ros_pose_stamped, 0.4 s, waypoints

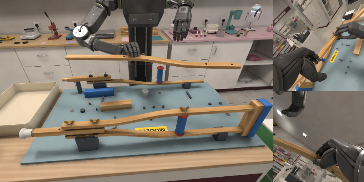R 594 -75 316, 96 17 -23, 24 -1 97, 8, tips 12 29 104, 18 50 105, 3 49 105, -11 49 102, -23 47 91. L 547 101 382, -1 1 -100, -91 41 1, 39, tips 13 -13 104, 18 -65 105, 3 -66 106, -10 -66 103, -23 -68 92. Base. Camera 1207 -118 551, -83 5 -55, 7 100 -1
right_pose: {position: {x: 0.5940, y: -0.0746, z: 0.3164}, orientation: {x: 0.519, y: 0.588, z: 0.487, w: 0.384}}
right_gripper: {position: 0.0085}
right_thumb: {thumb_x: 0.0120, thumb_y: 0.0286, thumb_z: 0.1043}
right_index: {index_x: 0.0175, index_y: 0.0500, index_z: 0.1050}
right_middle: {middle_x: 0.0034, middle_y: 0.0495, middle_z: 0.1047}
right_ring: {ring_x: -0.0107, ring_y: 0.0485, ring_z: 0.1019}
right_little: {little_x: -0.0229, little_y: 0.0469, little_z: 0.0913}
left_pose: {position: {x: 0.5467, y: 0.1006, z: 0.3817}, orientation: {x: 0.545, y: -0.838, z: -0.006, w: 0.001}}
left_gripper: {position: 0.0394}
left_thumb: {thumb_x: 0.0127, thumb_y: -0.0134, thumb_z: 0.1045}
left_index: {index_x: 0.0177, index_y: -0.0652, index_z: 0.1050}
left_middle: {middle_x: 0.0035, middle_y: -0.0656, middle_z: 0.1056}
left_ring: {ring_x: -0.0105, ring_y: -0.0662, ring_z: 0.1026}
left_little: {little_x: -0.0226, little_y: -0.0677, little_z: 0.0915}
base: {forward: 0.0000, left: 0.0000, turn_left: 0.000}

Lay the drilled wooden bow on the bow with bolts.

right_pose: {position: {x: 0.5841, y: -0.0551, z: 0.3387}, orientation: {x: 0.463, y: 0.562, z: 0.536, w: 0.428}}
right_gripper: {position: 0.0000}
right_thumb: {thumb_x: 0.0160, thumb_y: 0.0546, thumb_z: 0.0923}
right_index: {index_x: 0.0165, index_y: 0.0348, index_z: 0.0990}
right_middle: {middle_x: 0.0037, middle_y: 0.0442, middle_z: 0.1024}
right_ring: {ring_x: -0.0104, ring_y: 0.0462, ring_z: 0.1009}
right_little: {little_x: -0.0228, little_y: 0.0474, little_z: 0.0914}
left_pose: {position: {x: 0.5890, y: -0.0028, z: 0.3946}, orientation: {x: 0.635, y: -0.772, z: -0.007, w: -0.003}}
left_gripper: {position: 0.0396}
left_thumb: {thumb_x: 0.0128, thumb_y: -0.0132, thumb_z: 0.1045}
left_index: {index_x: 0.0177, index_y: -0.0643, index_z: 0.1050}
left_ring: {ring_x: -0.0105, ring_y: -0.0663, ring_z: 0.1026}
left_little: {little_x: -0.0227, little_y: -0.0679, little_z: 0.0915}
base: {forward: 0.0000, left: 0.0005, turn_left: 0.000}
